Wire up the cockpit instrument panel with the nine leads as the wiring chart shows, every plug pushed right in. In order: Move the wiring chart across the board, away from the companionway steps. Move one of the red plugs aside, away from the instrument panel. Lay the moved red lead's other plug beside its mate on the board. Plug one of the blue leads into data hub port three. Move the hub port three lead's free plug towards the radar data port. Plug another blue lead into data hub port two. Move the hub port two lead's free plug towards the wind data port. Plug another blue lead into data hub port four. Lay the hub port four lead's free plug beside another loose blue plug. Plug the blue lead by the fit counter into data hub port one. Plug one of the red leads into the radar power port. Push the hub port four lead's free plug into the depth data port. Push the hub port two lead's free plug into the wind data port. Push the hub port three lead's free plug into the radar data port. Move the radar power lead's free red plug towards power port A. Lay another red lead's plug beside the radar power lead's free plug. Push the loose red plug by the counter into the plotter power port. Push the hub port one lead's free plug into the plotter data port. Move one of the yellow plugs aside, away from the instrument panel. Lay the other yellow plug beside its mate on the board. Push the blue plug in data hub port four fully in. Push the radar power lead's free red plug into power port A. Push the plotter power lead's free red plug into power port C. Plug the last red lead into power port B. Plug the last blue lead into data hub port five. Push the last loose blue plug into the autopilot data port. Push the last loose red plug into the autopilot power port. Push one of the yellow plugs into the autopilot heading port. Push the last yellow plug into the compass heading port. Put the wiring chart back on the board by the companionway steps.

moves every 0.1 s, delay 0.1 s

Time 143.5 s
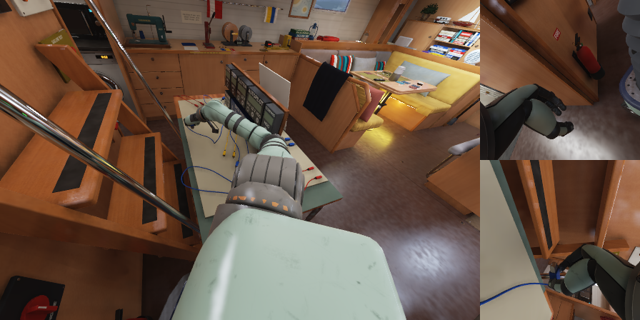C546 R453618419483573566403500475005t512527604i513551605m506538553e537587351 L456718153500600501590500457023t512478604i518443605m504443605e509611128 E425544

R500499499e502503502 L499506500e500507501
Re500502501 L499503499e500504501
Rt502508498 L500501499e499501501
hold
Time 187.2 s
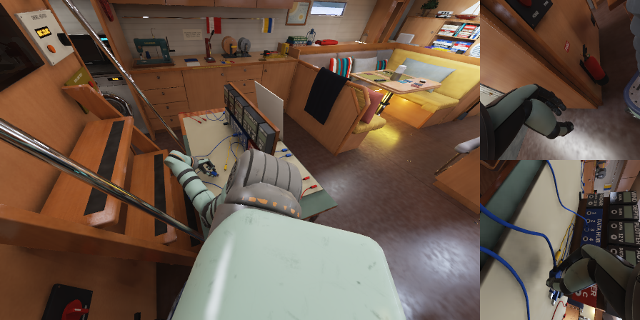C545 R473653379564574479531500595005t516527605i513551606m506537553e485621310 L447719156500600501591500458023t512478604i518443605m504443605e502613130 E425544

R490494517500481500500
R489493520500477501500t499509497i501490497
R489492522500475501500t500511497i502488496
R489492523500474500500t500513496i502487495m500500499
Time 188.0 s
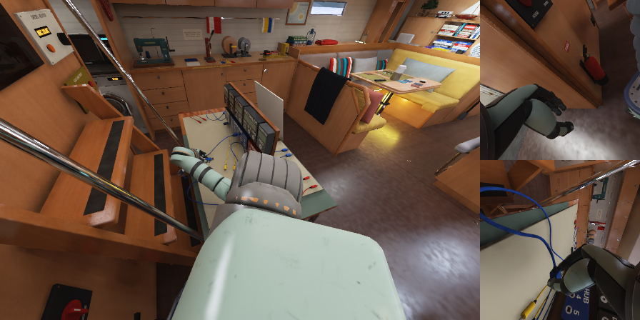C545 R462647399563574526462500592004t514528604i514551606m506537553e504620324 L447719156500600501591500458023t512478604i518443605m504443605e502613130 E425544

R489492523500474501500
R489492523500474501500
R489492523500474501500
R490492524500474501500
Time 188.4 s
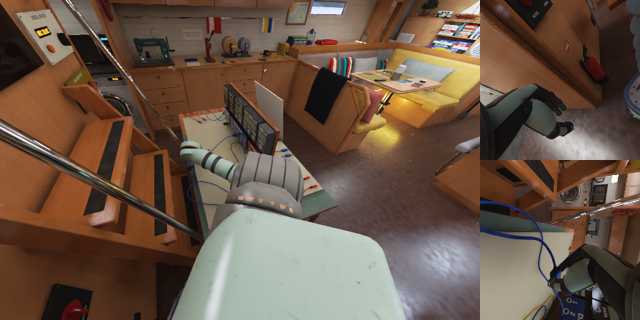C545 R458645408551573546433500574004t513528604i513551606m506537553e515613335 L447719156500600501591500458023t512478604i518443605m504443605e502613130 E425544

R490492524500474501500
R490492522499475501500
R491492520499478501500
R493493515500483501500
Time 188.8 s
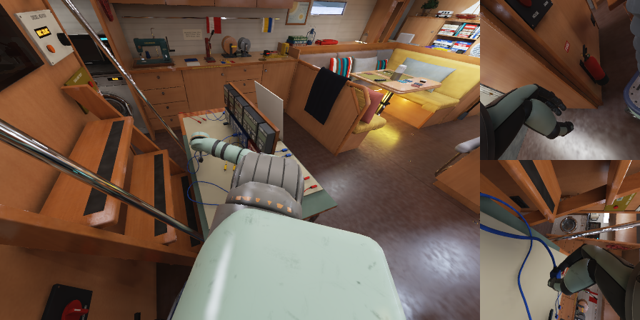C545 R452642420528574562408501540004t513528604i513551606m506537553e522602345 L447719155500600500591500458023t512478604i518443605m504443605e502613130 E425544

R495494510500489501500
R497496504500494501500
R499497501t500512496i502487496
Rt500508498i501491498
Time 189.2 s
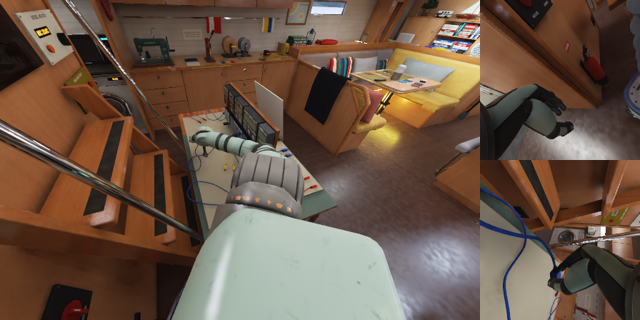C545 R450641424518574565404500527004t513528604i513551606m506537553e524595350 L447719155500600500591500458023t512478604i518443605m504443605e502613130 E425544

R500498499
Ri502490497m500500501
hold
L500500499
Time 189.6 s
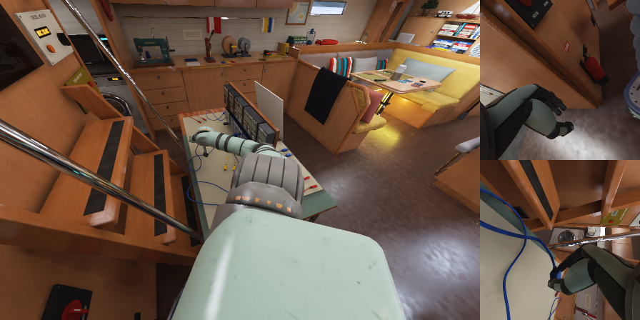C545 R450641424518574565404500527005t513527605i513551606m506537553e524595350 L447719155500600500591500458023t512478604i518443605m504443605e502613130 E425544

R499497499e502500503 L500503499e499504500
Re503502504 L500507500e500508500
Re504506504 L500510500e500511500
Re504507504 L500512499e500513499
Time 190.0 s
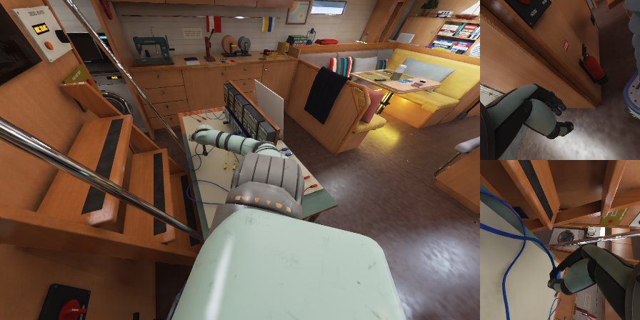C545 R451638424518574565404500527005t512527605i514551606m506537553e525593351 L448719155500600500591500457023t512478604i518443605m504443605e502612130 E425544

R500497500e505508505 L500515499e499515500
Re505508505 L500517500e499517500
Re505508506 L500518500e499518500
Re504508506 L500518499e500519500
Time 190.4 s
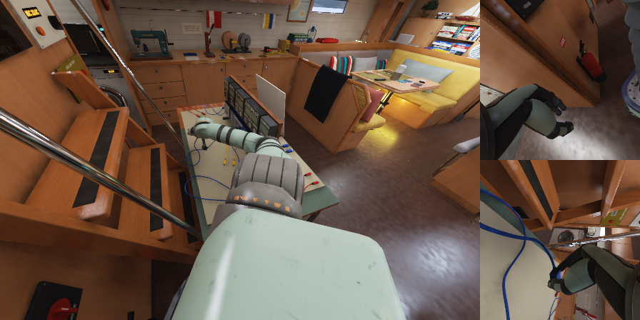C545 R453631423518574565404500527005t512527605i514551606m506537553e530588352 L451719155500600500591500457023t512478604i518443605m504443605e504611129 E425544

Re504509505 L499518499e500519501
Re504508505 L500518500e499519501
Rt502509497e503507505 L500517500e499517501
R500498499e502506504 L499515499e499516501
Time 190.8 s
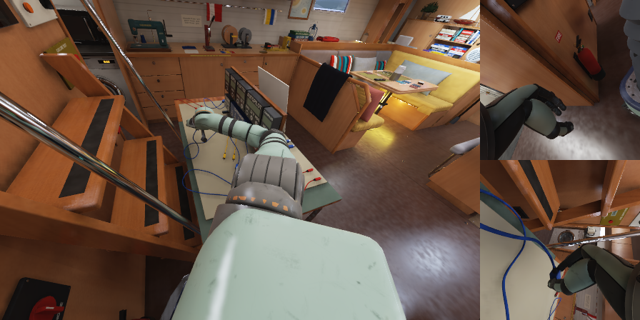C546 R457621422518574565404500527005t512527605i514551606m506537553e536583354 L455718154500600500590500457023t512478604i518443605m504443605e508610128 E425544

Re502505503 L499513499e499513501
R500499499e501504502 L500510500e499510501
Re501503502 L500507500e499507500
L499503500e500504500
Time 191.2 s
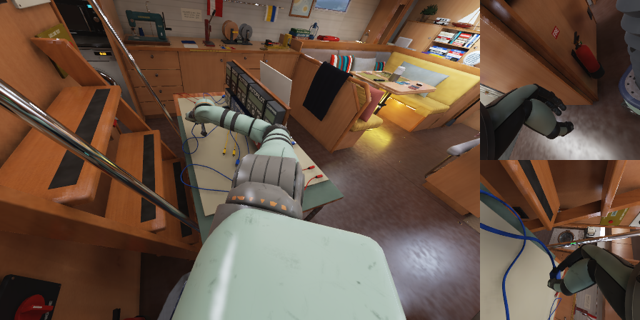C546 R460615421518574565404500527005t513527604i514551606m506537553e540579354 L457718153500600500590500457023t512478604i518443605m504443605e510610128 E425544

hold
hold
hold
hold
R496500505
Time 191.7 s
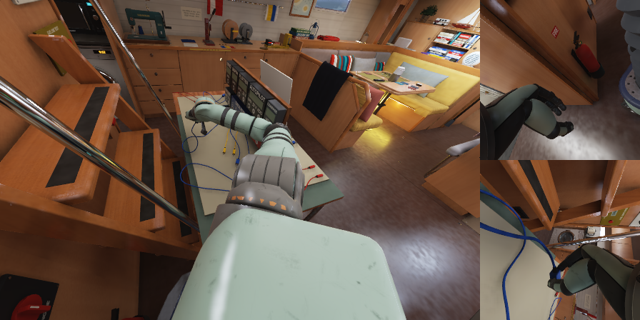C546 R461614421518574565404500527005t513527604i514551606m506537553e540578354 L457717153500600500590500457023t512478604i518443605m504443605e510610128 E425544

R491501512
R485502521
R479503527t502511497i501490497
R478504529t502512496i501488496
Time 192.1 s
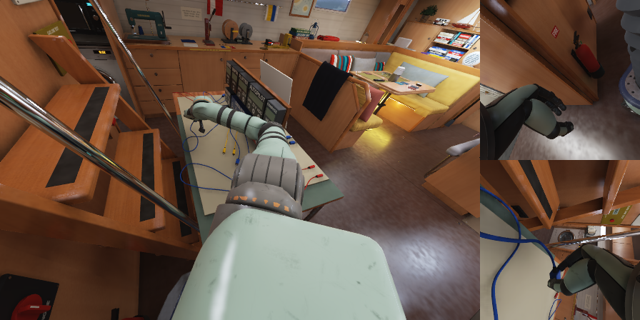C546 R457615427518574565404500527005t513527604i514551606m506537553e534578356 L457717153500600500590500457023t512478604i518443605m504443605e510610128 E425544

R481506526500499500500t502514496i501487496m500500499
R487508517t502516495i502485495
R493509509t502517494i503483494
R497511503501500500500i503482493
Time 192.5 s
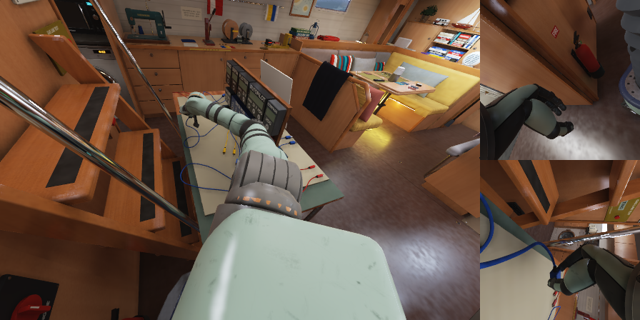C546 R449619438518574565404501526004t513528604i513551606m506537553e519579358 L457717153500600500590500457023t512478604i518443605m504443605e511610128 E425544

R499513499t502514495i503484494
R501513499t502509497i502489496
R501513499t501508498i501491497
R500513499
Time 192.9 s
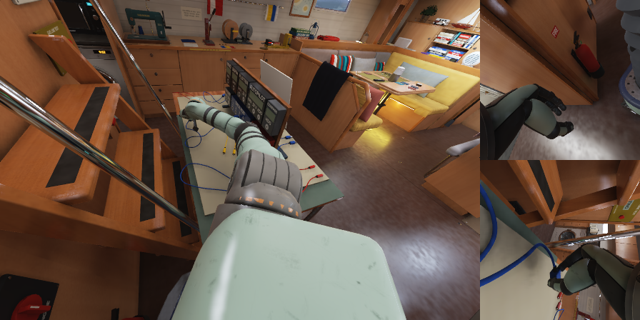C546 R448625439518574565404500526004t514528604i513551606m506537552e516582357 L457717153500600500590500457023t512478604i518443605m504443605e510610128 E425544

R500513499m500500501
R500512499i501492498
R501510499
R501507498
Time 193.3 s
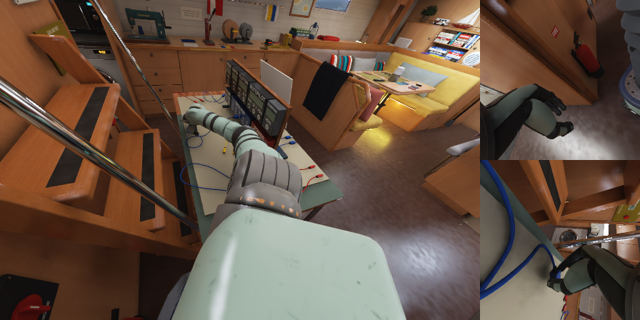C546 R448631439518574565404500526005t514527605i513551606m506537553e514585356 L457717153500600500590500457023t512478604i518443605m504443605e511610128 E425544

R500504498
R500501499
Rt501509497i502489496
Rt501508498i502490497
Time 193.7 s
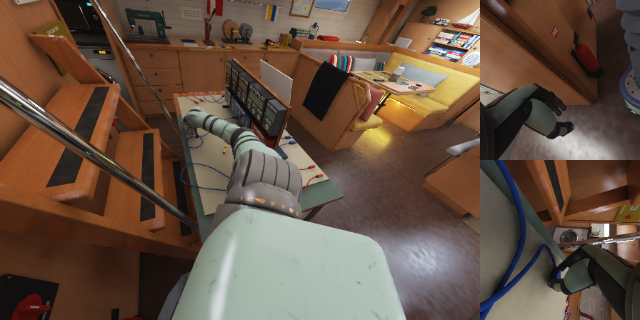C546 R448634439518574565404500526004t513528605i513552606m506537553e513586355 L457717153500600500590500457023t512478604i518443605m504443605e510610128 E425544

Rt501510497i502489496
Rt501512496i502488496
Rt501513495i502486495m500500499
Rt502511497i502489497
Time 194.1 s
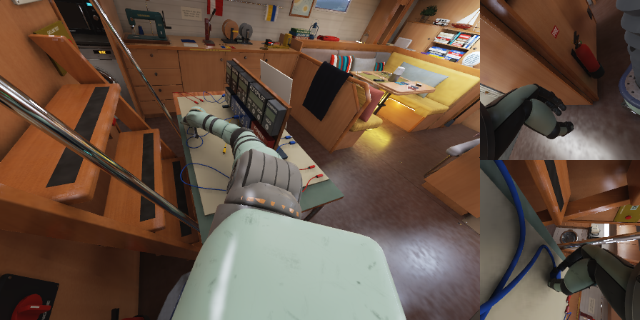C546 R448634439518574565404500526004t513528604i513552606m506537553e513586355 L457717153500600500590500457023t512478604i518443605m504443605e510610128 E425544

Rt501503499i501496499m500501500
Rt500499500i500501500m500500501
Rt500498500i500501500
Rt500498500i500502500
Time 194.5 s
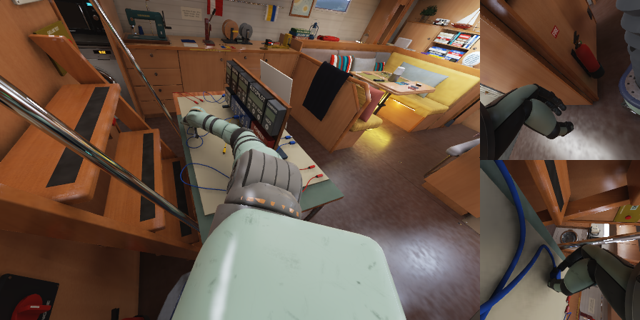C546 R448634439518574565404500526006t513527604i513552606m506538553e513586355 L457717153500600500590500457023t512478604i518443605m504443605e510610128 E425544

Rt500498500i500503500
Rt500495500i500507500m500500501
Rt500495500m500498503
Rt500495500i499507500m500498504
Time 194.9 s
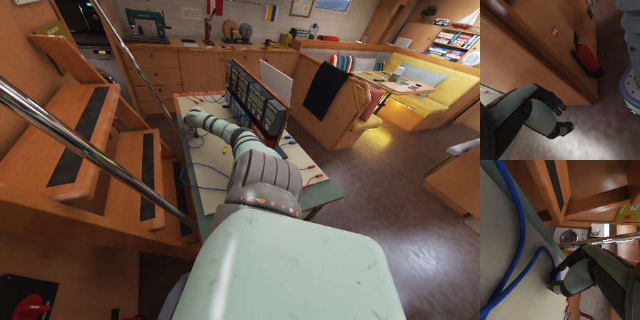C546 R448634439518574565404500526009t513524604i513553605m506537554e513586355 L457717153500600500590500457023t512478604i518443605m504443605e510610128 E425544

Rt500499500m500500506
R500498500i500504500m499500505
R501493500i500501500m499500502
R501486499t501501500i501498500m500500502
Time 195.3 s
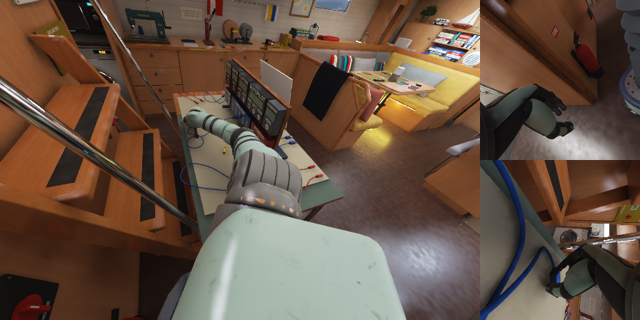C546 R448634439518574565404500526015t512520604i512560605m506536560e513586355 L457717153500600500590500457023t512478604i518443605m504443605e511610128 E425544

R500477499i500497500
R500469499
R500466499m500501501
R501468499i500499500
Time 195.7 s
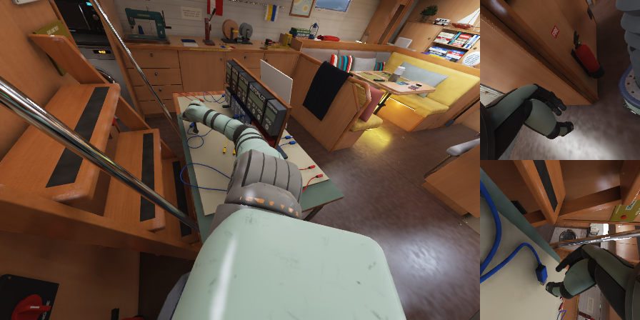C546 R448626439518574565404500526014t513521604i513558605m506536561e516582357 L457717153500600500590500457023t512478604i518443605m504443605e511610128 E425544

R501474499
R500481499
R500490499
hold
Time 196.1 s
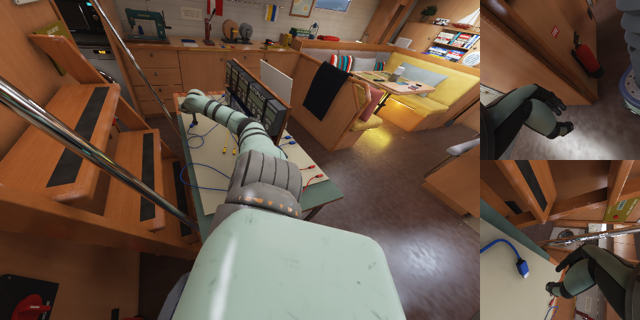C546 R448615439518574565404500526014t513521604i513557605m506537562e518577359 L457717153500600500590500457023t512478604i518443605m504443605e510610128 E425544

R500498499
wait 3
R501497498
hold
R501497499
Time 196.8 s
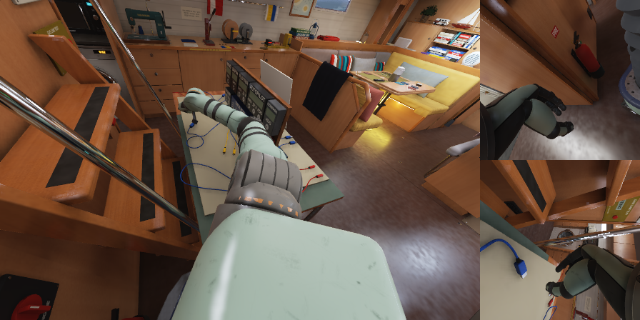C546 R448614439518574565404500526014t513521604i513557605m506537562e518577359 L457717153500600500590500457023t512478604i518443605m504443605e511610128 E425544

hold
hold
R497495494500496500500
R492491488500490500500
R486486480500483500500
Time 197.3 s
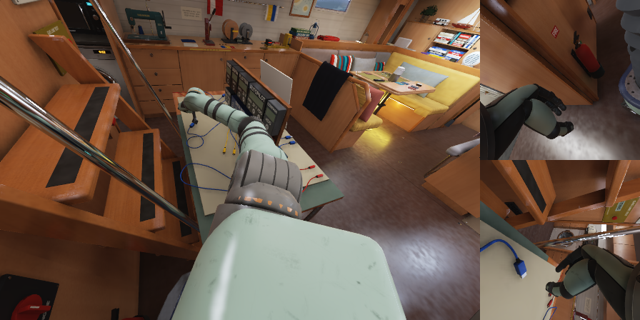C546 R448614439518574565403500526014t513521604i513557605m506537562e519577359 L457717153500600500590500457023t512478604i518443605m504443605e511610128 E425544

R481482474500477500500
R480482469499473500500
R482483467499470500500e508495500
R492486467499469500500
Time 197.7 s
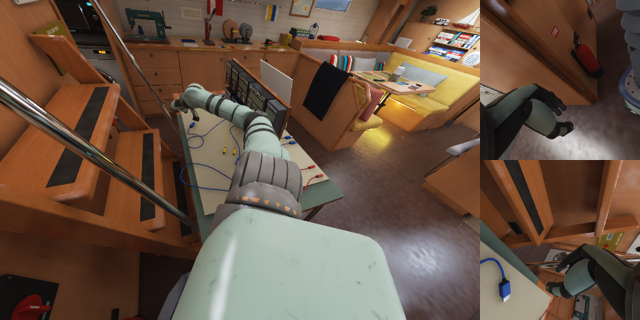C546 R439608428495574567400501492013t513521604i513557605m506537562e523572360 L457717153500600500590500457023t512478604i518443605m504443605e510610128 E425544

R501491466499470501500
R509494465499471501500
R514496464499472500500
R513495463499478500500
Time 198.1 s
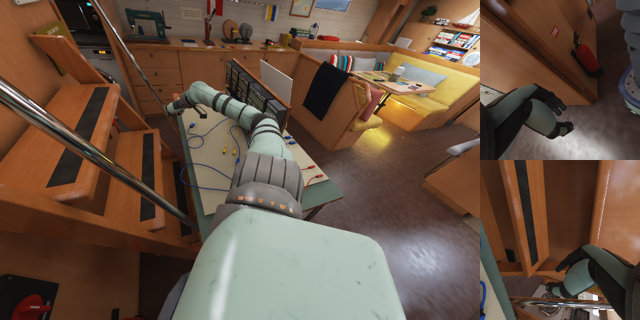C546 R438604413466574558414500450013t513521604i513557605m506537562e530573359 L457717153500600500590500457023t512478604i518443605m504443605e510610128 E425544

R509493464500485500500
R506494470500491500500
R503495478
R501496488
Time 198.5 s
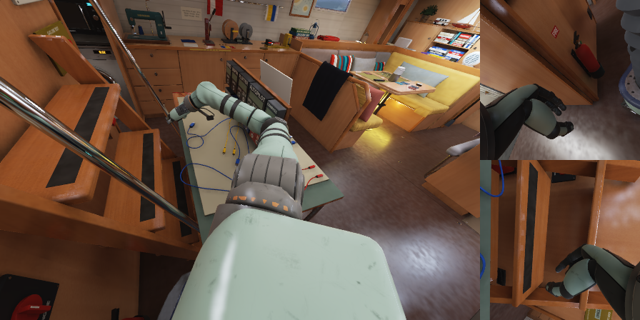C546 R441602398453574549428500430013t513521604i513557605m506537562e538575356 L457717153500600500590500457023t512478604i518443605m504443605e510610128 E425544

hold
R500499499
R500499499
hold
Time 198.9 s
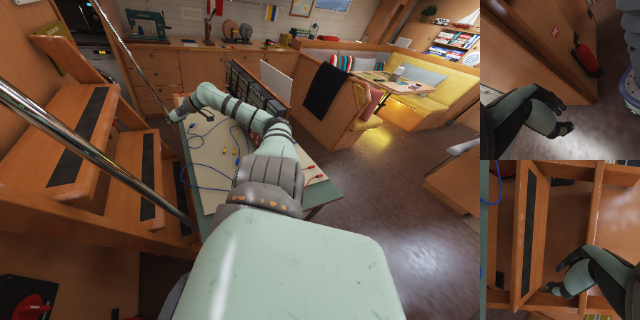C546 R441602395453574548429500430013t513521604i513557605m506537562e539574356 L457717153500600500590500457023t512478604i518443605m504443605e510610128 E425544

hold
B501502496
B502508485
B504517470
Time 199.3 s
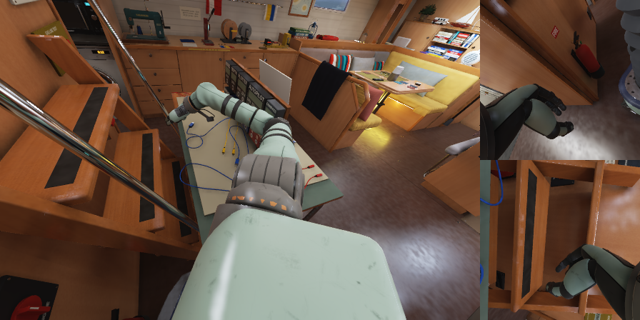C546 R441602395453574548429500430013t513521604i513557605m506537562e538574356 L457717152500600500590500457023t512478604i518443605m504443605e511610128 E425544

B507525456
B509531444
B510535436
B511537433
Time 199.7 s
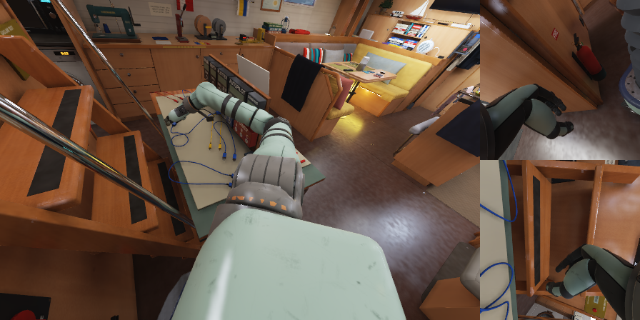C546 R441601394453574548429500430013t513521604i513557605m506537562e537574358 L457717152500600501590500457023t512478604i518443605m504443605e513610129 E425544

B512536432
B511534437
B509530446
B506523457
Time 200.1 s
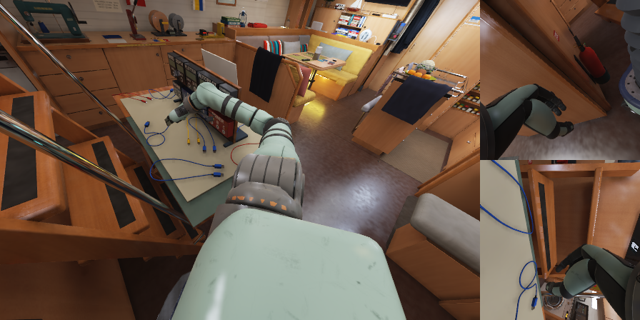C546 R441602395453574548429500430013t513521604i513557605m506537562e539574357 L457718153500600501590500457023t512478604i518443605m504443605e510610128 E425544

B504515471
B502507487
hold
hold
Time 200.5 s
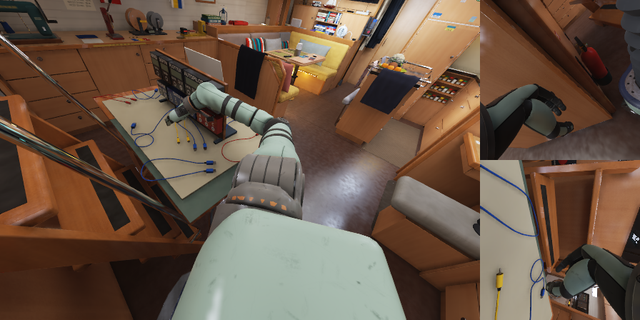C546 R441601395453574548429500430013t513521604i513557605m506537562e539574357 L458718154500600501590500457023t512478604i518443605m504443605e511610129 E425544

hold
hold
hold
R503499495500505500500
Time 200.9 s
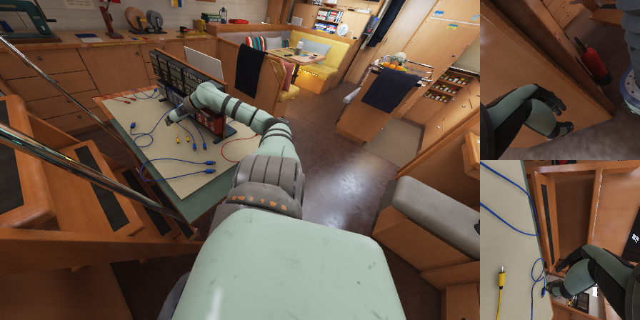C546 R441602395453574548429500430013t513521604i513557605m506537562e539574356 L457717153500600500590500457023t512478604i518443605m504443605e510610128 E425544

R507500493500511500500
R512501489500518500500
R515503483500525500500e526487493
R517503479500528500500e522497491
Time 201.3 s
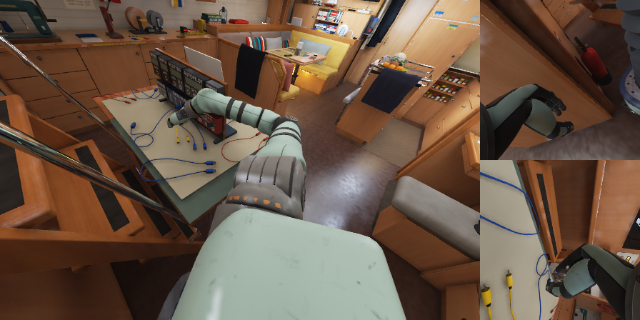C546 R446603392465574557415501447013t513521604i513557605m506537562e545571354 L457717153500600500590500457023t512478604i518443605m504443605e510610128 E425544

R518501478500530500500e514514489
R518500480500532500500
R518499482500533500500
R518499482500533500500
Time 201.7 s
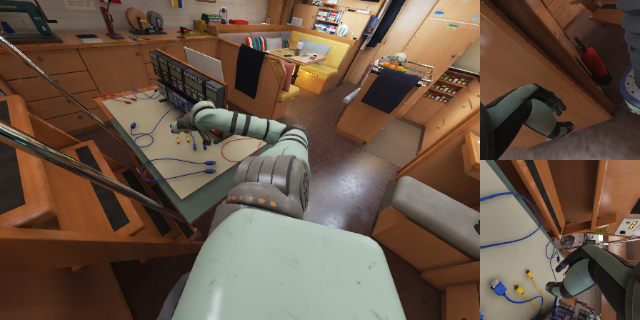C546 R454604383494575566401500490013t513521604i513557605m506537562e552576350 L457718153500600500590500457023t512478604i518443605m504443605e510610128 E425544

R518499482500533500500e485522498
R519499482500532500500
R519499482500532499500
R518501483500533499500
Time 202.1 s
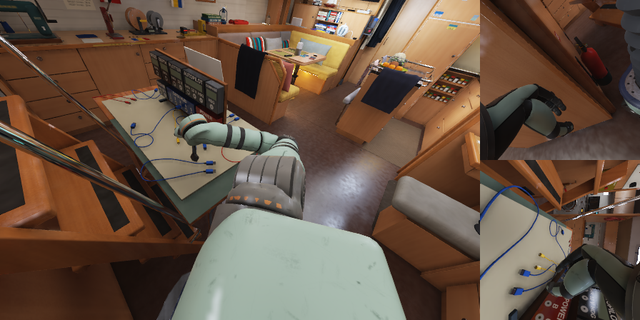C546 R464604375524575562407499538013t513521604i513557605m506537562e547585349 L457718153500600500590500457023t512478604i518443605m504443605e510610128 E425544

R517503484500533499500e459551480
R515506487500530498500e452569457
R512510489501528498500e442576432
R512515488500529498500e441561425
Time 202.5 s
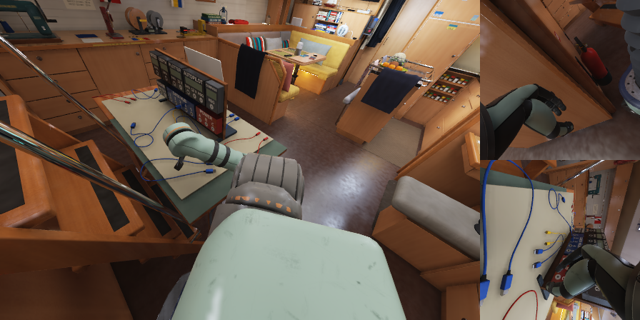C546 R472606368549575544434498576013t513521604i513557605m506537562e532606339 L457717153500600500590500457023t512478604i518443605m504443605e510610128 E425544

R513519486499531498500e450537435
R512521487499529497500e465519451
R510523490500526497500e477510464
R508525493500519498500e489507474
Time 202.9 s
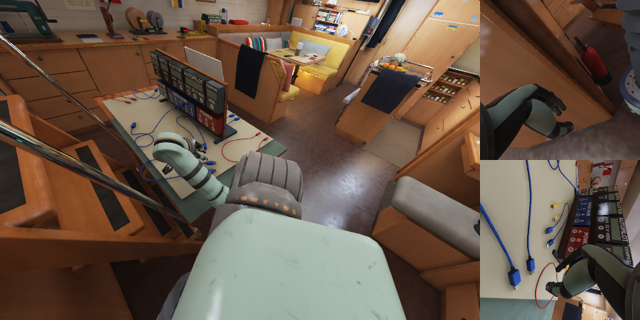C546 R478614363562575521469499595013t513521604i513557605m506537562e512624312 L457718153500600501590500457023t512478604i518443605m504443605e511610128 E425544

R504526496499510499500e499505483
R502521498499504499500
R501514499
R500508500500500500500
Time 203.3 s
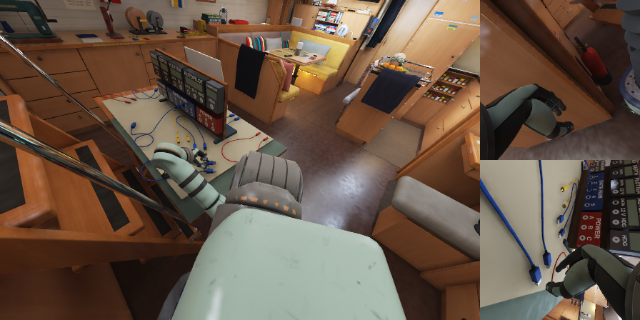C546 R481625361567574508488500599013t513521604i513557605m506537562e510627304 L457718153500600501590500457023t512478604i518443605m504443605e510610128 E425544

hold
hold
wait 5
R500500501
hold
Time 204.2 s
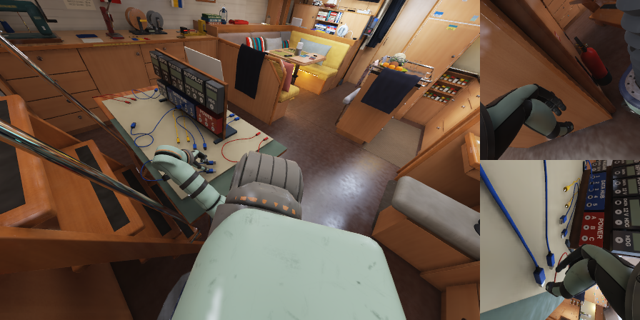C546 R480626361567574508488500599013t513521604i513557605m506537562e511627304 L457718153500600501590500457023t512478604i518443605m504443605e510610128 E425544

R501499500
hold
hold
R501502500
R503507499500499500500
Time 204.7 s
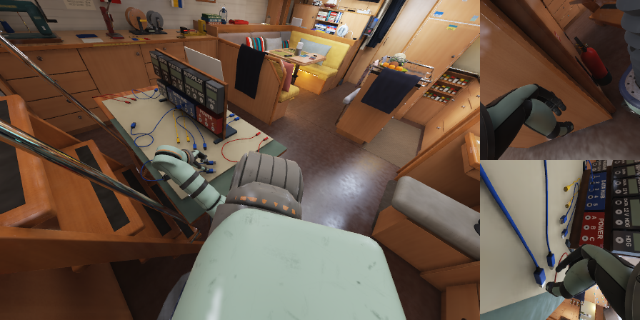C546 R480627361566574508488500599013t513521604i513557605m506537562e512627304 L457718153500600501590500457023t512478604i518443605m504443605e510610128 E425544

R503511499
R503514499500499500500
R502512500
R501508500
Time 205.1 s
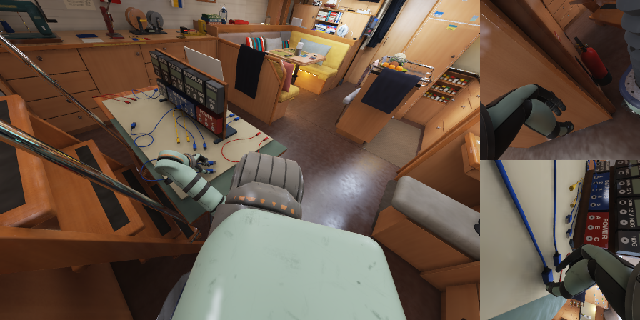C546 R481632361567574509487500599013t513521604i513557605m506537562e516627303 L457718153500600501590500457023t512478604i518443605m504443605e510610128 E425544

R500504500
hold
R501500500
Rt500504500i500496500
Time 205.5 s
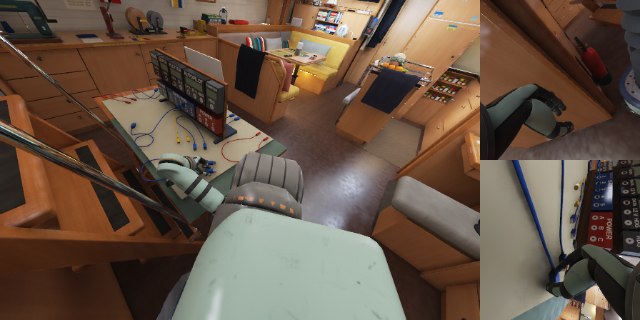C546 R481634361567574509487500599013t512521604i513557605m506537562e517627304 L457718153500600501590500457023t512478604i518443605m504443605e510610128 E425544

Rt500505500i500495500
Ri500494500
Rt501505500i501493500
Rt501505500i501493500
Ri501492499
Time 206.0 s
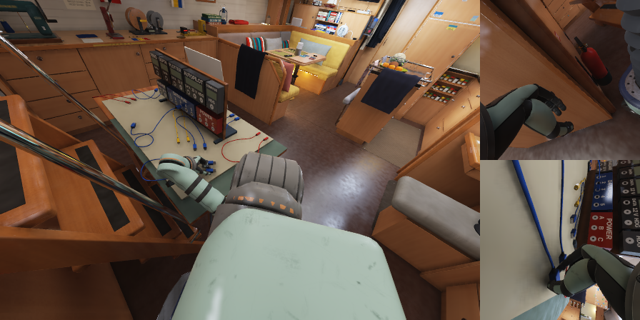C546 R481634361567574509487500599008t512525605i512555606m506537562e517627304 L457718153500600501590500457023t512478604i518443605m504443605e510610128 E425544

Rt500501500i501492499
Rt501507498i502489497
Rt501513496i503483494m500500497
Rt502517494i504480492
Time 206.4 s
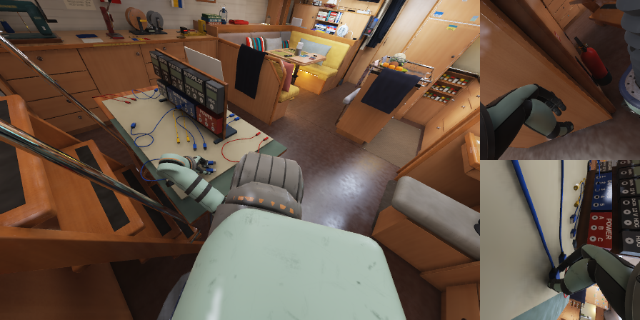C546 R481634361567574509487499599005t512527605i513552607m506537562e517627304 L457718153500600501590500457023t512478604i518443605m504443605e510610128 E425544

hold
Rt502517494i503479492m500500497
hold
Rm500500497
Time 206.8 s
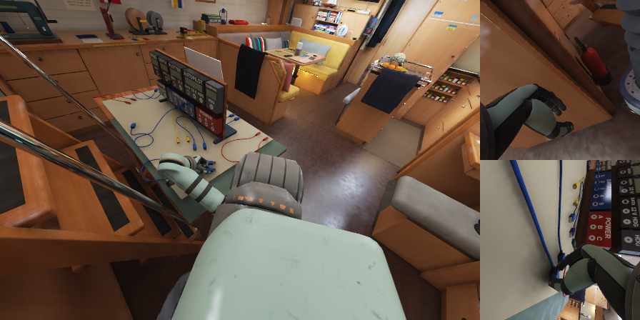C546 R482633361567574510487499599003t512529604i516552607m506537559e517627304 L457718153500600501590500457023t512478604i518443605m504443605e510610129 E425544

hold
Rm500500497
Rt502510497i498484494m500500499
Rt501502499i499497499m500500501
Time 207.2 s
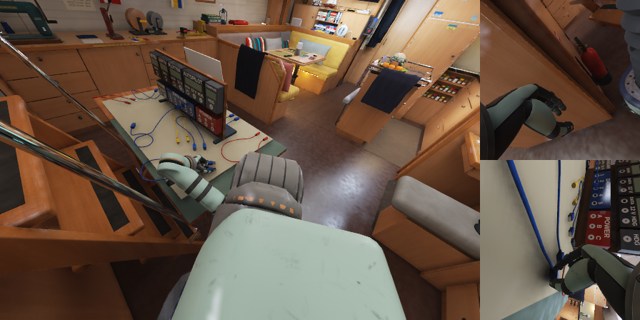C546 R482633361567574510488498599002t511530604i518551607m506537556e517627304 L457718153500600501590500457023t512478604i518443605m504443605e510610129 E425544

Rt501499500i501501500
Ri502502500
Rt500499500i502502500
Rt500498500i502503500
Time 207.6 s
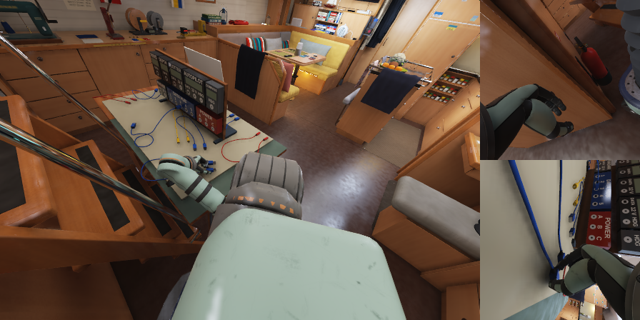C546 R482633361567574510487499599005t511527604i516553607m506537556e517627304 L457718153500600501590500457023t512478604i518443605m504443605e510610129 E425544

Rt500493500i501508500m500500502
Rt501492500i499507499m500500504
Rt501495500i498507499m500500504
Rt501499500i497507499m500500503
